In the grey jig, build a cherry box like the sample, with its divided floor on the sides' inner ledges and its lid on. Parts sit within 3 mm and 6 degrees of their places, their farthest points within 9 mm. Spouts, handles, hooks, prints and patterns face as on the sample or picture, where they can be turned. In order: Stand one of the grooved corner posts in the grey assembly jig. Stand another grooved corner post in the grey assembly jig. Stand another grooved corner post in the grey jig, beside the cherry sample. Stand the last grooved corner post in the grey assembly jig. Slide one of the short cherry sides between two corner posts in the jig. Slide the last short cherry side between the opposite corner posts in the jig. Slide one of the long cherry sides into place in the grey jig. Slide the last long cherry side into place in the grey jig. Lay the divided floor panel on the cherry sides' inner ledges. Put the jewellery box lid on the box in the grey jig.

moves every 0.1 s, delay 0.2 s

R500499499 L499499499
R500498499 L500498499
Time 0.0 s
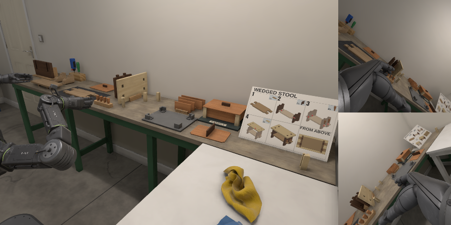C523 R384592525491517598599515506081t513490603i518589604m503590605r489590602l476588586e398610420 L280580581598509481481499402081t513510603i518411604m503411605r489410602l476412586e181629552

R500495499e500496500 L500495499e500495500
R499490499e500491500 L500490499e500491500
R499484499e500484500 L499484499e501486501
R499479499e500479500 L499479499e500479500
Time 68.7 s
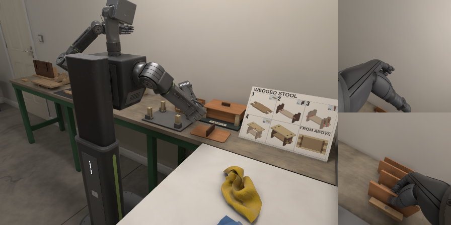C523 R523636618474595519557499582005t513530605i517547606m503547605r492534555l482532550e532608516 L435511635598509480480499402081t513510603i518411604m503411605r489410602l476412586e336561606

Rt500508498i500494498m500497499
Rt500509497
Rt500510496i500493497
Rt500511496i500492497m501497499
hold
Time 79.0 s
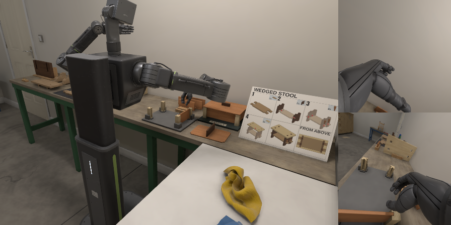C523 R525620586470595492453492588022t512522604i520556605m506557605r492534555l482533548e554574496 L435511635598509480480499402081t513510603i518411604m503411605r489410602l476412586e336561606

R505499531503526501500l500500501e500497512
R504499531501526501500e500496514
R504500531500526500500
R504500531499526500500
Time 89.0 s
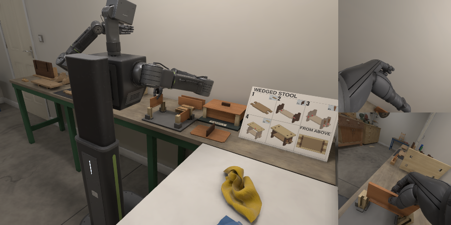C523 R478617600475594477423495563003t512531604i517546605m503547605r492534555l482533550e543578532 L435511635598509480480499402081t513510603i518411604m503411605r489410602l476412586e336560606

R500510498t503517494i501492497m502494497r500500499l501500499
R500516498t505531483i499484492m501486492r500500498l501500498
R500518498t507540473i496478488m499480488
R500519498r500500498l500500498
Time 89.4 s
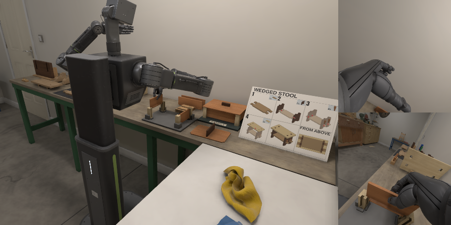C523 R478619600475594477423495563002t513532604i519546606m505547605r492534555l482533549e542579531 L434511635598509480480499402081t513510603i518411604m503411605r489410602l476412586e336561606

R500519499t507537475i497477487r500500498l500500498
R500515499m499480488r500500498
Rr500500498l501501498
hold
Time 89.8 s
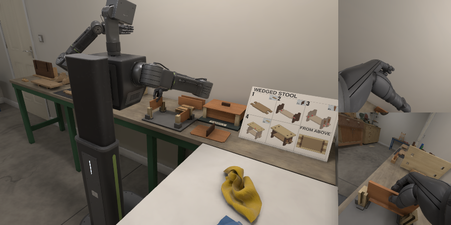C523 R478624600474594477423494563000t513533604i520546605m505547605r492534552l482533547e541582531 L435511635598509480480499402081t513510603i518411604m503411605r489410602l476412586e336561606

Rr500500498l500500498
hold
hold
R500504498r500501498l500501499
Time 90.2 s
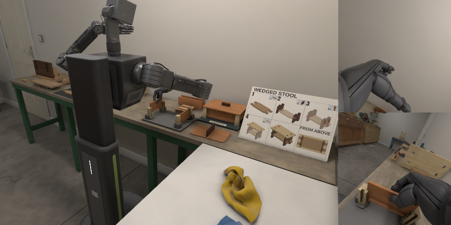C523 R477625600475594477423495563000t513533604i520546605m506547605r492534550l482534545e541582531 L434511635598509480480499402081t513510603i518411604m503411605r489410602l476412586e336561606

R500507498
R500510498
R499513497
R499514498
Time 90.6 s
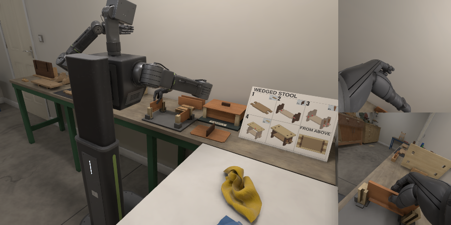C523 R478627600475594477423495563000t513533604i520546605m506547605r492535548l482534544e541583531 L435511635598509480480499402081t513510603i518411604m503411605r489410602l476412586e336561606

R499516498r500501499l500501499
R500515499
R499516497
R500514498
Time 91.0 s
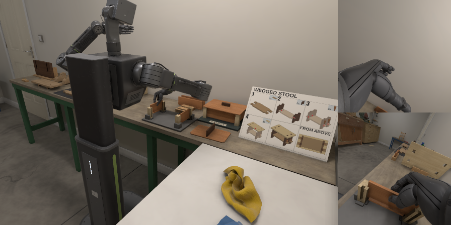C523 R477631600475594477423495563000t513533604i520546605m506547605r492536547l482535543e540585531 L435511635598509480480499402081t513510603i518411604m503411605r489410602l476412586e336561606

R499512497
R499508498
hold
hold
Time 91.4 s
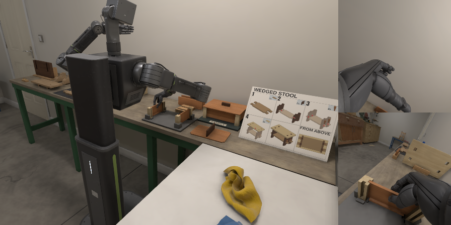C523 R478633600475594478423494563000t513533604i520545605m506546605r492536547l482535543e540587531 L435510634598509480480499402081t513510603i518411604m503411605r489410602l476412586e336561606

hold
R499506498
Rt506538474i495479489m498482488
Rt504530483i496484492m498486492
R500503498t501511496i499494498m499495498
R500501498500500500500t500499500i499500500m500500501
R500499498t500499500i498502500m500501500
Rt500499500i499502500m500502500
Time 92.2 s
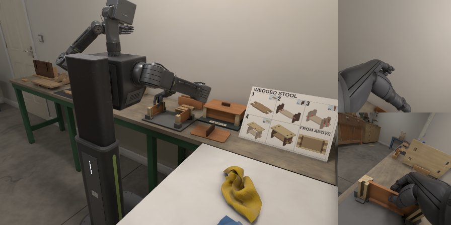C523 R478633600475594477423494563002t513532604i521546605m506547605r492536547l482535543e540587531 L435511635598509480480499402081t513510603i518411604m503411605r489410602l476412586e336561606

R500496499t500499499i500502499m500502499
R500494499t500495500i500506500m500506500r500499501l500499501
R500488499t500491500i500508500m500508500r500498503
R501482499501501500500r500499505l500498504e505489501
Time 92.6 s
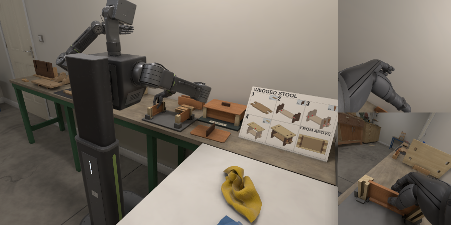C523 R478633600475594477423494563007t513530604i520548605m506549605r492536547l482535543e540587530 L434511635598509480480499402081t513510603i518411604m503411605r489410602l476412586e336560606

R504475501501503500500t500496500r500499503l500499503
R510471505501506500500i500502500m499501500r500500502l501499505
R521473512500512501500r500500502
R532478519500518501500l501499503
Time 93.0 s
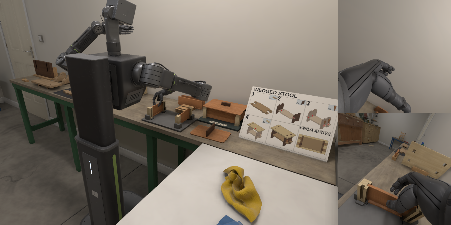C523 R478628601474594478424494565022t513522604i520556605m506557605r492534551l481534546e542583530 L434511635598509480480499402081t513510603i518411604m503411605r489410602l476412586e336560606

R539485523500523501500
R540490524501525500500r500500502l500500501
R539494523501526500500l500500501
R537496521501526500500e507491491
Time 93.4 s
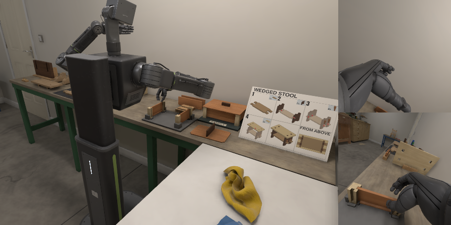C523 R487621607470594483437494577022t513522604i520557605m505557605r492534553l482533549e544580528 L435511635598509480480499402081t513510603i518411604m503411605r489410602l476412586e336560606

R536497520502526500500r500500501
R535498520502526500500
R534498519502527500500
R533498519501527500500
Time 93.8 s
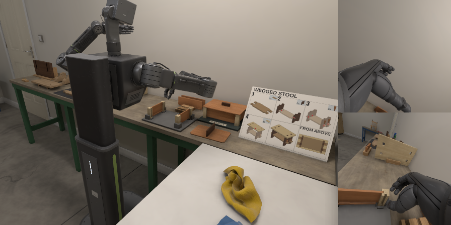C523 R500620615466594494464493593022t513522604i520557605m505557605r492534555l482533550e546577525 L435510635598509480480499402081t513510603i518411604m503411605r489410602l476412586e336561606

R532499519501527500500
R531500519501526500500
R532500519502526500500
R532500519502526499500
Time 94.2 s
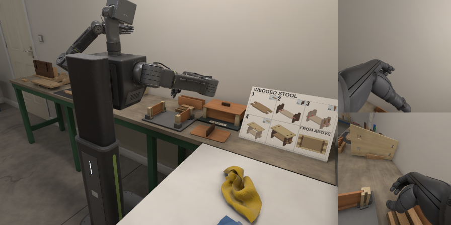C523 R509620620466594503488492599022t513522604i520557605m505557605r492534555l482533550e547576524 L435511635598509480480499402081t513510603i518411604m503411605r489410602l476412586e336561606

R533501520501526499500e498497506
R533502520501527499500
R535503521501527499500
R536504522501527499500
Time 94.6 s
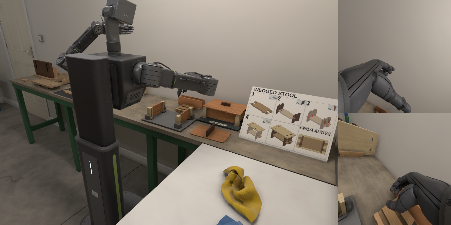C523 R520620628469594514519491598022t513522604i520557605m505557605r492534555l482533550e547575525 L435511635598509480480499402081t513510603i518411604m503411605r489410602l476412586e336561606

R538506524501526499500
R539509525501525499500
R533514521501521499500
R525518515501516499500
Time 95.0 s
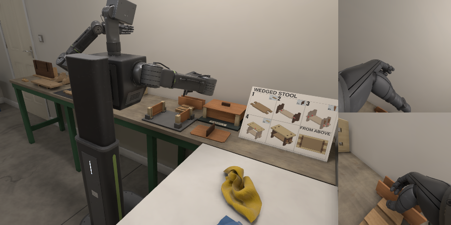C523 R530622634474594522542490590022t513522604i520557605m505557605r492534555l482533550e544577530 L435511635598509480480499402081t513510603i518411604m503411605r489410602l476412586e336561606

R515515509501510499500
hold
hold
R501501499500501500500
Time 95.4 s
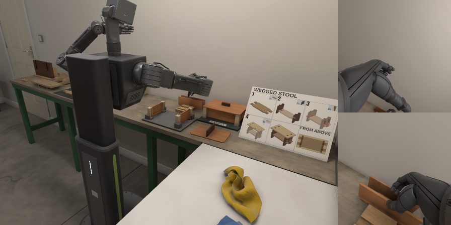C523 R538627639479594527556490582022t513522604i520557605m505557605r492534555l482533550e541579533 L435511635598509480480499402081t513510603i518411604m503411605r489410602l476412586e336561606

hold
hold
R500507499t500501500i500499500m500499500
R500514499t500504499i500497499m500498499
R500520499t500501500i500499500m500499500e495506504
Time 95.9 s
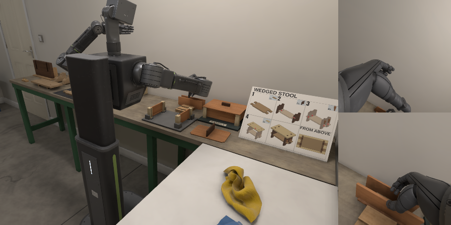C523 R539627640479594527557490581022t513522604i520557605m505557605r492534555l482533550e541580534 L435511635598509480480499402081t513510603i518411604m503411605r489410602l476412586e336561606

R499521499t500505499i500497499m500498499
R499518498t501510498i499495499m500495499r500500498l500500498
R499513498t501515496i499492498m500493498l501500498
Rt499496501i500503501m500502501r500500501l500500501
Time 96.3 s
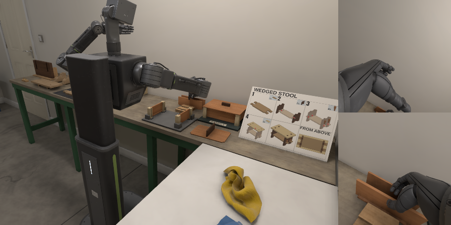C523 R539633640479594527557490581017t513525603i520554605m505555604r492534555l482533550e540582534 L435511635598509480480499402081t513510603i518411604m503411605r489410602l476412586e336561606

Rl500500501
Rt499488503i501506501
Rt500494501i500502500
Rt500498500
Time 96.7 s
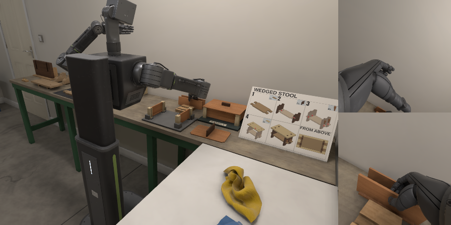C523 R538636640479594527557490581016t513526604i520555605m505555605r492534555l482533550e539583534 L435511635598509480480499402081t513510603i518411604m503411605r489410602l476412586e336561606

hold
Rt500503500i498497500m498497500
Rt501509500i498492500m498491500
Ri498492500
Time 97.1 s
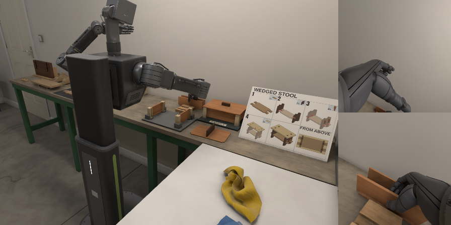C523 R538636640479594527557490581021t513523604i520556605m505556605r492534556l482533550e539583534 L435511635598509480480499402081t513510603i518411604m503411605r489410602l476412586e336561606

Ri499492500
Rt500503500
Rt500503500
Rt499505500i500496499m501498500
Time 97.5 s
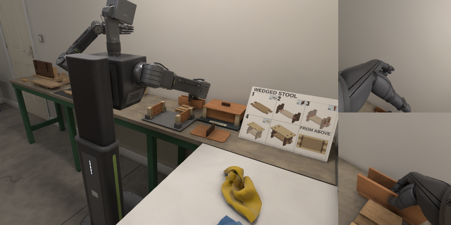C523 R538636640479594527557490581005t514530605i517547606m503548605r492534556l482533550e539583534 L435511635598509480480499402081t513510603i518411604m503411605r489410602l476412586e336561606

Rt499506499i500495499m501499500
Rt499508499i500494499m501498500
Rt499508498i500492498m500498499
Rt499509497i500492497
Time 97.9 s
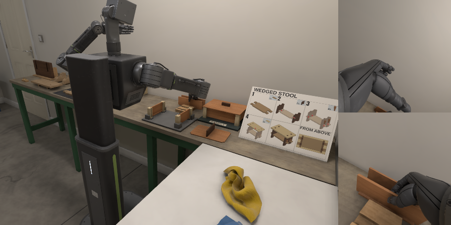C523 R538635640479594527557489581004t513531605i518547606m504547606r492534556l482533550e539583534 L435511635598509480480499402081t513510603i518411604m503411605r489410602l476412586e336561606

hold
hold
hold
R500494499
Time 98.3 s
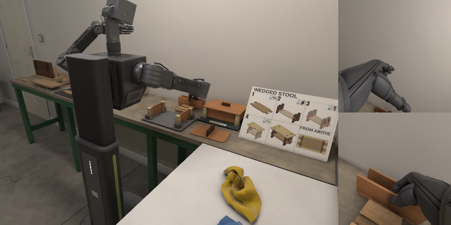C523 R538636640479594527557490581003t513531605i519546606m504547605r492534556l482533550e539583534 L435511635598509480480499402081t513510603i518411604m503411605r489410602l476412586e336561606

R500487499500499500500
R500476498
R497466494
R490458484499500500500
R483455473498500501500
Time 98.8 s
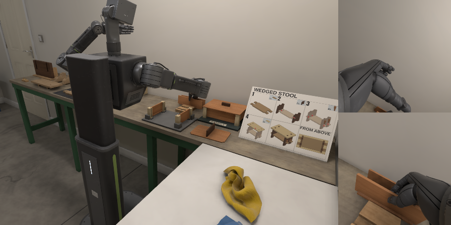C523 R538632640479594527557490582003t513531605i519546606m504547605r492534556l482533550e541580534 L435511635598509480480499402081t513510603i518411604m503411605r489410602l476412586e336561606

R475457462e521482473
R470462453498500502500e521484468
R466468448498500502500e519487467
R464474444497500502500e516491467
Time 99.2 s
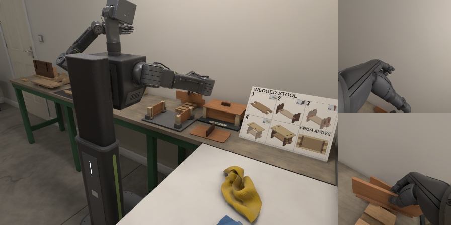C523 R533619632479594525557491582003t512531605i519545606m504548606r492534556l482533550e547575526 L435511635598509480480499402081t513510603i518411604m503411605r489410602l476412586e336561606

R463480443e514492468
R462485442497499502500
R464491445
R467497450
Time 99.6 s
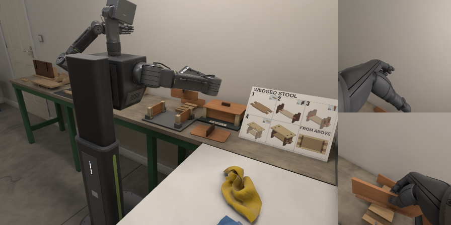C523 R522611616477594524557493582003t512531605i519545606m504548606r492534556l482533550e551573516 L435511635598509480480499402081t513510603i518411604m503411605r489410602l476412586e336561606

R475505462498500501500
R483511474498500501500
R491511485
hold
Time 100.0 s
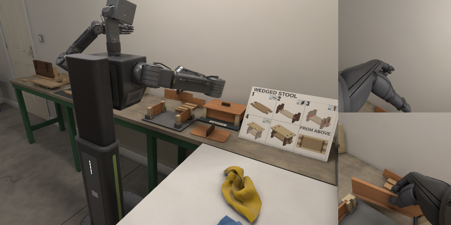C523 R512610602476595522557495582003t512531605i519545606m504548606r492534556l482533550e553574510 L435511635598509480480499402081t513510603i518411604m503411605r489410602l476412586e336560606

hold
hold
hold
hold
